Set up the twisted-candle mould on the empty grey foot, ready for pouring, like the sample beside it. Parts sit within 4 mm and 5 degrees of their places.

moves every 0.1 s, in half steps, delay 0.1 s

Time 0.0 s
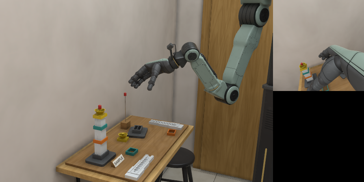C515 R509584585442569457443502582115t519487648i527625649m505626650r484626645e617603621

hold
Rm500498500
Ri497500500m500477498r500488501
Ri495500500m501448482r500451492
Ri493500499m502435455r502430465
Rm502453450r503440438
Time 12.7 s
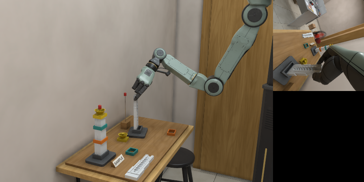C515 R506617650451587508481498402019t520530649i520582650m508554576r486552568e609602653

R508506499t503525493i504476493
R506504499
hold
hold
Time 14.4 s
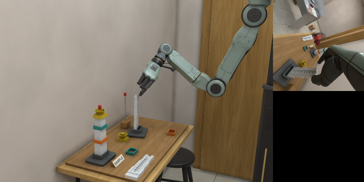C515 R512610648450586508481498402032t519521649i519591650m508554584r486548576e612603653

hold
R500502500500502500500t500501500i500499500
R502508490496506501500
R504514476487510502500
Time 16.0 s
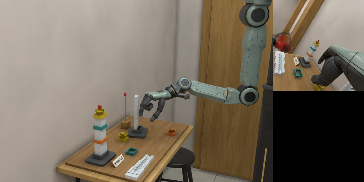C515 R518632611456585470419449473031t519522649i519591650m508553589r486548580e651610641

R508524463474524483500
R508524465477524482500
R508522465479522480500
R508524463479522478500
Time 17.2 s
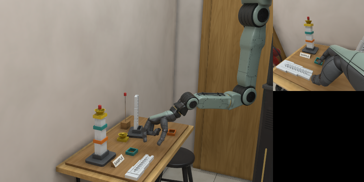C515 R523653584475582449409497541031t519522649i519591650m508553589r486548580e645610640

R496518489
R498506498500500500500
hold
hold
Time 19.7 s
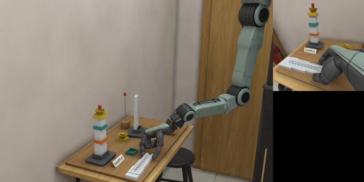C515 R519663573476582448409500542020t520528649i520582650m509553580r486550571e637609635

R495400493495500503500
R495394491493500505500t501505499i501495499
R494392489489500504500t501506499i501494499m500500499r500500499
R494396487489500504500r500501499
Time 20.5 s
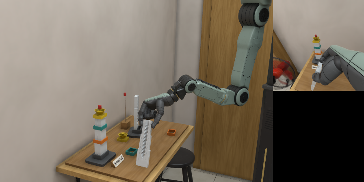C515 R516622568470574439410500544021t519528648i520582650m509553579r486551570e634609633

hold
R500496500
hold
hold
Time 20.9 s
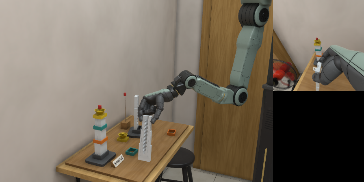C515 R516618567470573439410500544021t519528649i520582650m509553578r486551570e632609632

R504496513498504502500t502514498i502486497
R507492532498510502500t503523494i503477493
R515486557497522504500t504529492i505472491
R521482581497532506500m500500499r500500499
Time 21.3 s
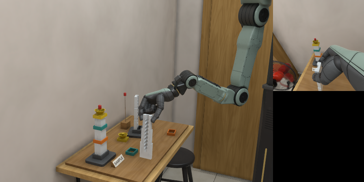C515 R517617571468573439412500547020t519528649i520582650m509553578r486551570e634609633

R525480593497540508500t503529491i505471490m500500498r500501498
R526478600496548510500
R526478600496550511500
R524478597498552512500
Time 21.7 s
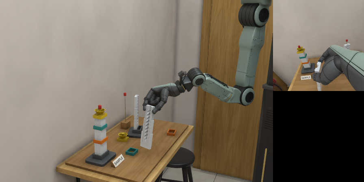C515 R521613591447569450429497570019t519529648i521582650m509553577r486552568e644610639

R522478597500552512500
R522478597502552513500
R520480595504554511500
R516484594504556511500
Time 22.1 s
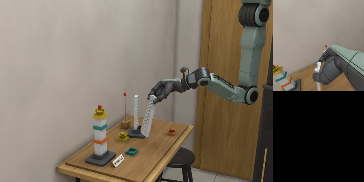C515 R525608613426562473461493592019t519529648i521582650m509553576r486552568e650610642

R511492593504556513500
R505500590506554513500
R496520568504546511500t504528492m500501499
R491536543503534509500
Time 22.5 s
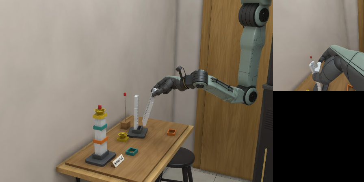C515 R527605635417555507501489599019t519529648i521582650m509553576r486552568e648610641

R492536521503520507500
R499530506
R502516500
hold
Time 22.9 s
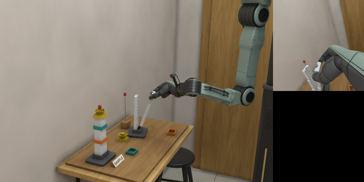C515 R526613642417551522518488598020t520529649i521582650m509554575r486552568e645610639

hold
hold
hold
hold
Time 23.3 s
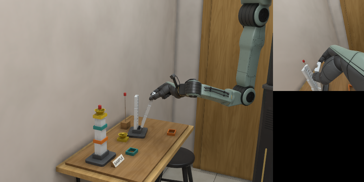C515 R526613642417551522518488598020t520529649i521582650m509554575r486552568e645610639

hold
R498498500499502504500
R494500499499506506500
R484506497501504504500
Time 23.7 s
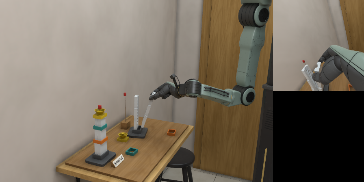C515 R526613642416550522519488598020t520529649i521582650m509554575r486552568e644610639

R476514498
R482514501502500500500t505529491
R492510501
R504506499
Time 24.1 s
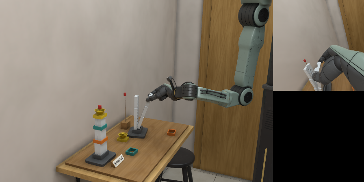C515 R522616642416548524521488597020t520529649i521582650m509554575r486552568e641610637

R513502498
R517502495
R514504490
R504504487498500498500
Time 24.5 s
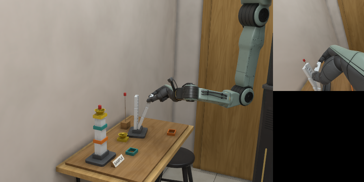C515 R524617641416548524521488597020t521529649i521582650m509554575r486552568e643610638

R496500487495500495500
R495500505488500498500
R498500524482500501500
R502500535480500501500
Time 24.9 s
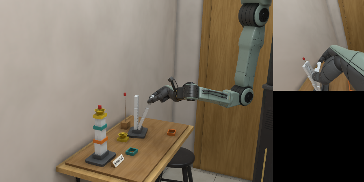C515 R524617640417551522521491597020t520529649i521582650m509554575r486552568e642610637

R502502535480500499500
R494498521490500496500
R483494507500500490500
R465490504500500478500
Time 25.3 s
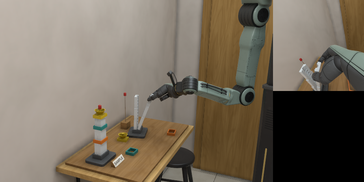C515 R524617646417554516521503598020t521529649i521581650m509554575r486552568e644610639

R452490508496500467500
R448496509494500466500
R452500508495500471500t503528492i504472491
R468506507497500481500
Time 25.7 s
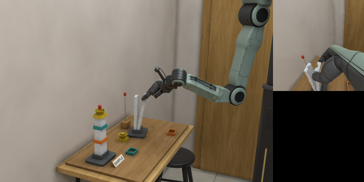C515 R515616648430570515521500598020t521529649i521581650m509554575r486552568e628608634

R485508504498500489500
R492508501499500494500t503526493i503473492
R491508503499500496500
R489508504499500494500
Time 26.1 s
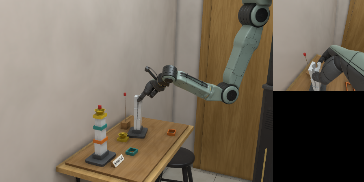C515 R510618648438578513521500598020t521529649i521581650m509554575r486552568e620606633

R486506502499500494500t503525493i504475492
R490502500499500496500t503523494i504477493
Rt502519496i503481495
Rt502521495i503479494
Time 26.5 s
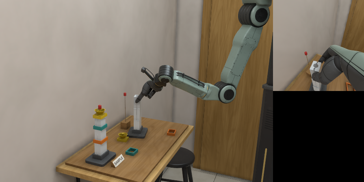C515 R508620649442580513521499598020t521529649i520581650m509554575r486552568e617605632

Rt502522494
Rt501517496i502484496
Rt501506499i501494499
Rt500499500i501500500
Ri500501500
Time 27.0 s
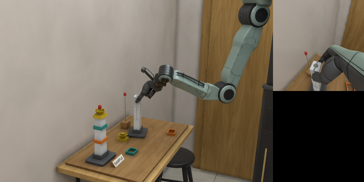C515 R508620649442580513521499598022t521527649i520582651m509554575r486552568e617605632

R502498498t500499500
R509488497t500499500i500501500
R517478497t500497500i500502500
R523470496t500494500i500507500m500499504r500499503
R525466496t499494500i499508499m500498508r500499506
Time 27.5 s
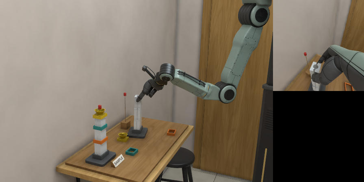C515 R510617649442580513521500598025t521525649i520585651m509554575r486552568e618605632

R519472497t499497500i499505499m500498509r500499506
R513482498m499499509r500499506
R506492499r500499505
Rm500500504r500498505
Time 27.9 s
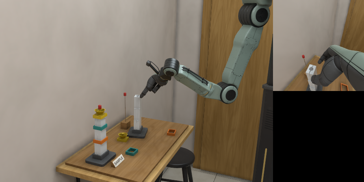C515 R514611648442580513521500598032t520520649i519591650m508552585r486550574e619606632

hold
Rr500499502
hold
R500496500
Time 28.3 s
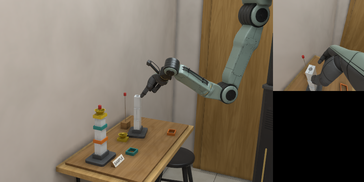C515 R515611648442580513521500598032t520521649i519591650m508552589r486548579e619606632

R500484500e498486500
R500468500e498468500
R500456500e498458500
R500450500e496456499
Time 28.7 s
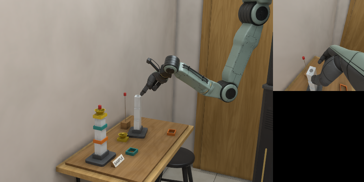C515 R515607648442580513521500598032t520521649i519591650m508552589r486548580e619602632

R500452500e496458499
R500460500e500460500
R500470500e504462501
R500486500e506472501
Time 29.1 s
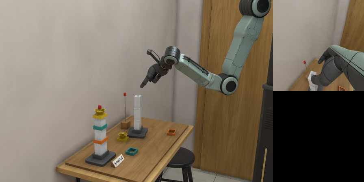C515 R515597648442580513521500598032t520521649i519591650m508552589r486548580e618593632

hold
hold
R500498500
hold
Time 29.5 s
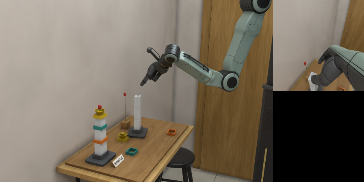C515 R515595648442580513521500598032t520521649i519591650m508552589r486548580e619589632

Ri500501500
R507508505498496500500
R512520512498490502500
R522538526496476501500
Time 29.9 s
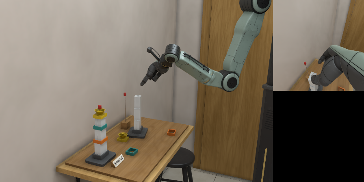C515 R515596648442580512520500598032t520521649i519592650m508552589r486548580e620590633

R532554538494462501500t499499500
R537560543491454503500
R536558541489452502500
R534556536490454500500
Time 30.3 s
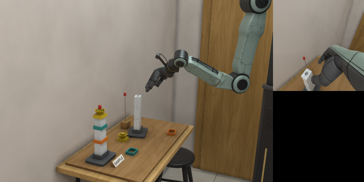C515 R521607654441580493494505600033t519520649i519592650m508552589r486548580e639594640

R529552531492456501500
R528550529494458501500
R528548529494460501500
R530546527494462499500
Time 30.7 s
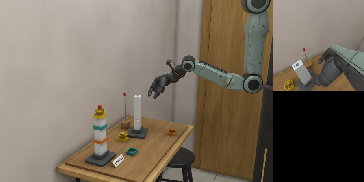C515 R528618660448579468461511591033t519520649i519592650m508552589r486548580e655594640

R530544525496464499500
R531542521498464502500
R533544518500464502500
R538546515500464502500
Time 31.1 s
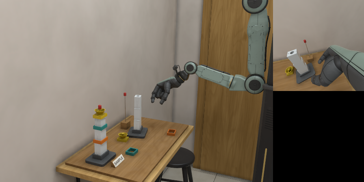C515 R535628665460578451436515576033t519520649i519592650m508552589r486548580e658594637

R542546513501464504500
R545548508503464509500
R548550502503464509500
R554556495502462511500
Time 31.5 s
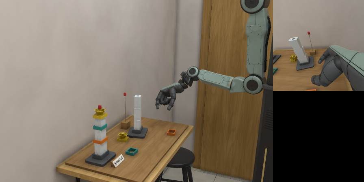C515 R544639667471577442418511556033t519520649i519592650m508552589r486548580e657594634

R555562487502462513500
R542564477502468511500
R524558468503476509500
R509546469503486505500
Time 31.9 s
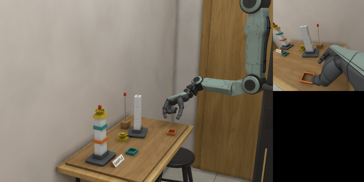C515 R556653663482575437405502530033t519520649i519592650m508552589r486548580e655594634

R500530478
R498516487500500500500
hold
hold
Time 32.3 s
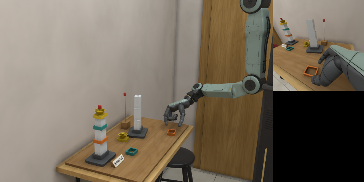C515 R557659659483575437403500526033t519520649i519592650m508552589r486548580e656594634

R500498500
hold
hold
R493518479
R489534460t500502500i500499500
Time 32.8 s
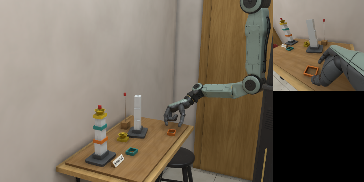C515 R557659659483575437404500526033t519520649i519592650m508552589r486548580e656594634

R488534461t500506500i500495500
R493524472t500509500i500492500
R496512485t500511500i501489501
R499504496t500501499i500499500
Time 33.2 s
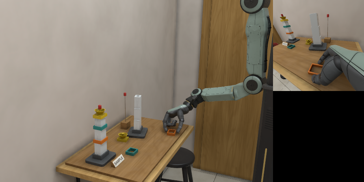C515 R554666651483575437403500526026t519525649i519588650m508552589r486548580e657594634

Rt501506499i501494499m500500499r500500499
Rt501513497i502488497m500500496r500500496
Rt501518496i502483496
Rm500500496r500500496
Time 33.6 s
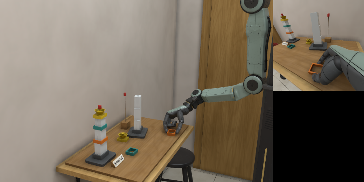C515 R554666651483575437403500526022t520528649i520585650m508552587r486548577e657594634

Rt501518496i502482496m500500496r500500497
Rm500500496r500500497
Rm500500496r500501497
Rm500500496r500501497
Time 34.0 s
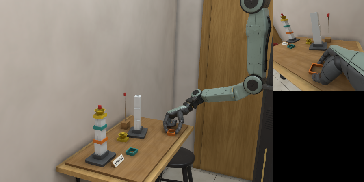C515 R554666651483575437404500526021t519528648i520585650m509552582r486548573e657594634

hold
Rm500501497r500501497
R500498500
R500484500
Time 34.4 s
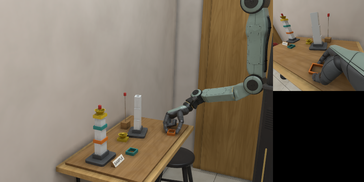C515 R554666651483575437404500526021t519528649i520585650m509553578r486550570e657594634

R498466500m500501498r500501498
R490438500500498502500
R480412499499498504500
R464398500501498506500
